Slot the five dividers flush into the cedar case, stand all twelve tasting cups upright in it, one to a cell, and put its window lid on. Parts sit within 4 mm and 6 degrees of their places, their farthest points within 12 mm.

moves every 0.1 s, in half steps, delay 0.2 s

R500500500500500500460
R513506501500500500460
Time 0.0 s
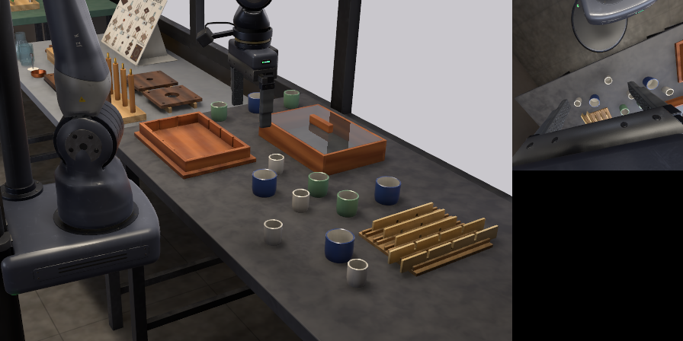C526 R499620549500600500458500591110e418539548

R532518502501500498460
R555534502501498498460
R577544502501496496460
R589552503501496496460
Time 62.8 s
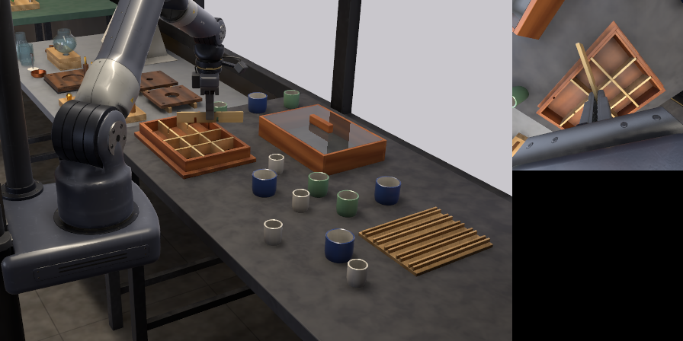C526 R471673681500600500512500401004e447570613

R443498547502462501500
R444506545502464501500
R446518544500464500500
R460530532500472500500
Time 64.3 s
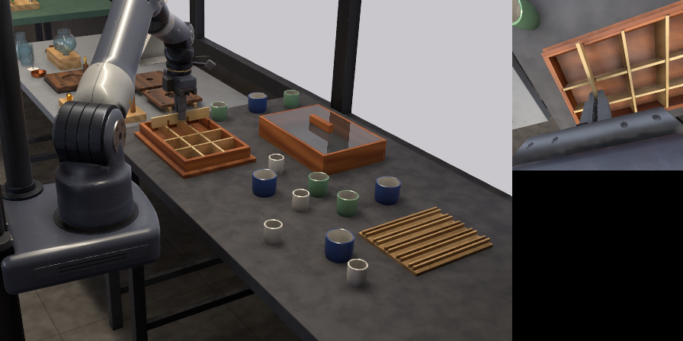C526 R453681696500600500552500414004e439581624

R502510501
R503504499
R502502494
R503500493
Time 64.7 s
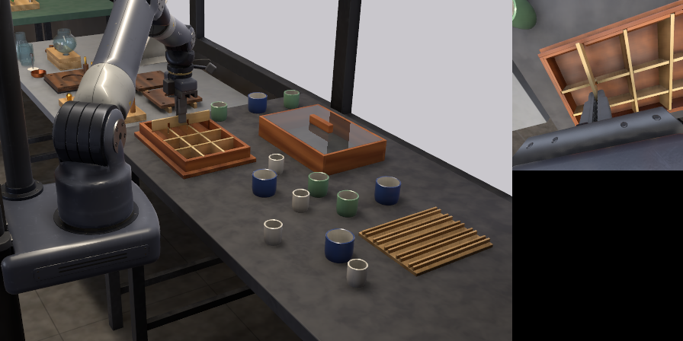C526 R454684696500600499552499414004e439583625

R503500493
R503500493
R501502496
R499506497
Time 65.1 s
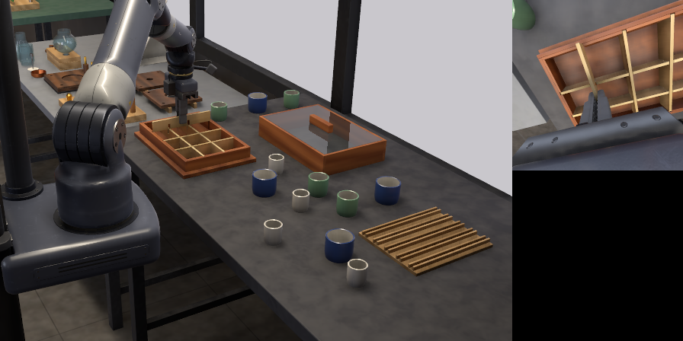C526 R454684696499600500552500414004e440582625

R499508497
R499508497
R501506498
hold
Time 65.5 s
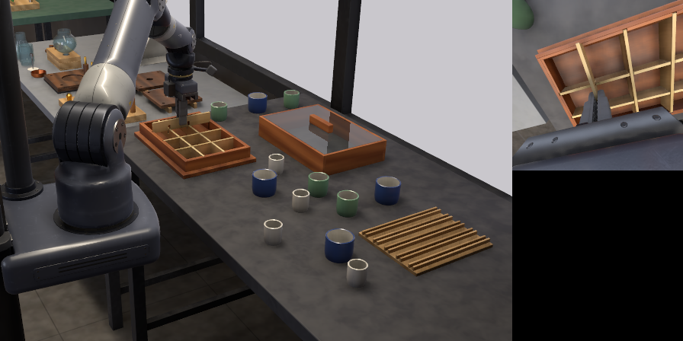C526 R454685696500600499552499414004e440583625

hold
hold
hold
R501504498
R499516497
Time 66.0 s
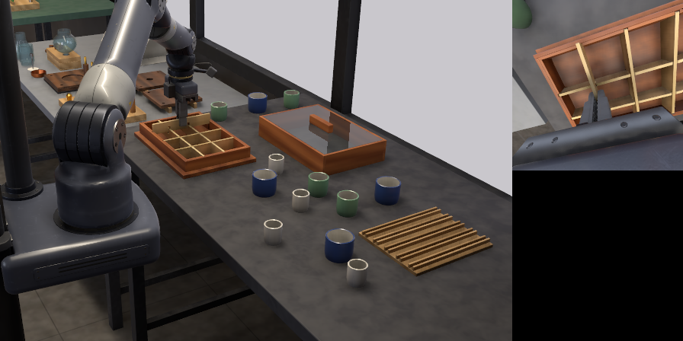C526 R454686696500600499552499414004e440584625

R498526499
R498528499
R500524500
R501514498
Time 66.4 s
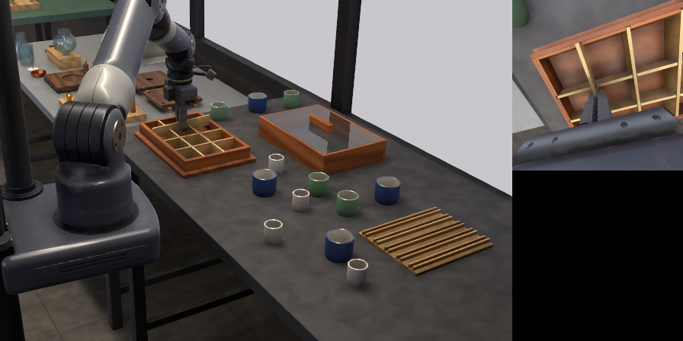C526 R454690696500600499552499414004e440586627

hold
hold
hold
hold
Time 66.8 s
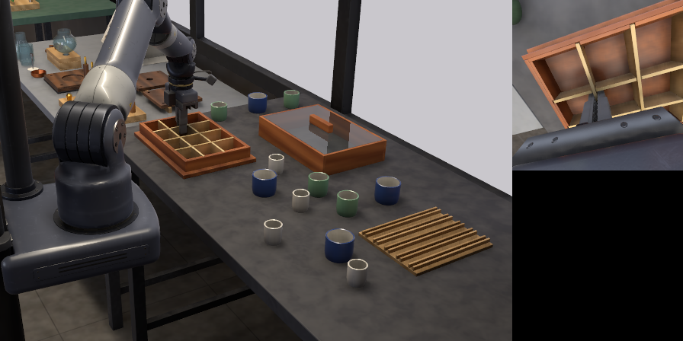C526 R454691696499600499552499414004e440587627

R499504497500500500540
R499502497500500500540
R499500497501500498540
R500496500501500498540
R500488500500500500540
R501466498500500500537
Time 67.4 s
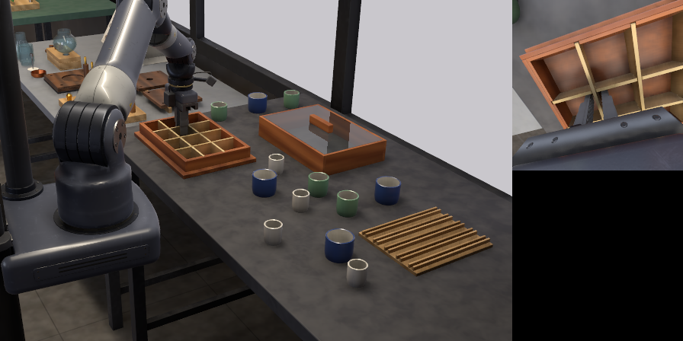C526 R454692696500600499552499414031e440587627

R506442491502502501500
R521444469502506501500
R540458442500512500500
R555478425500516500500
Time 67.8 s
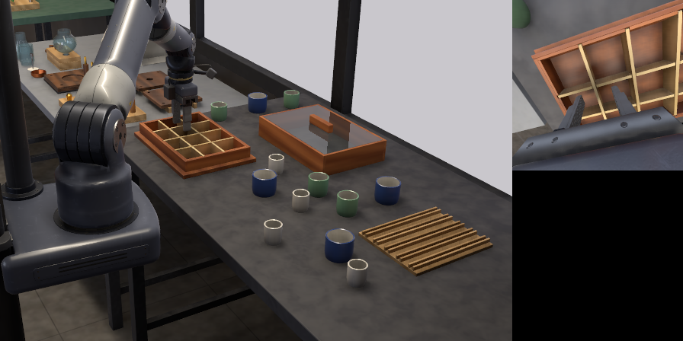C526 R455684695500600500551500414062e440580623

R563492415500516500500
R565498411500516500500
R565498411500518500500
R565498411500518500500
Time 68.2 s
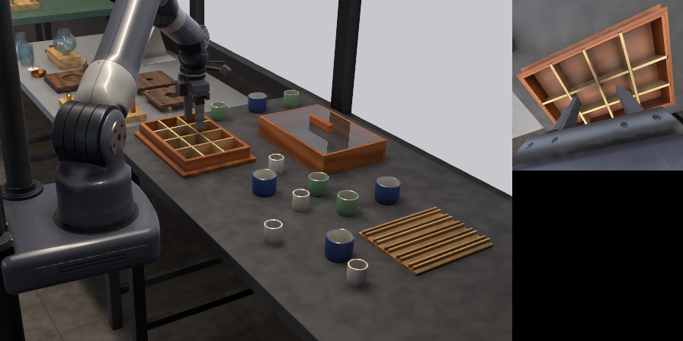C526 R468680676499600500539500408068e447570613

R565500410498518499500
R565500410498518499500
R565498411501518498500
R565498411501518498500
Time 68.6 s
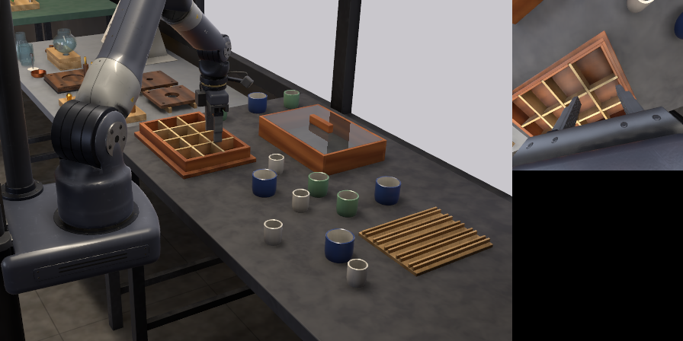C526 R481680659499600499528500404068e454563604

R565498411500518500500
R565500411500518500500
R565498411498518499500
R564498413498516499500
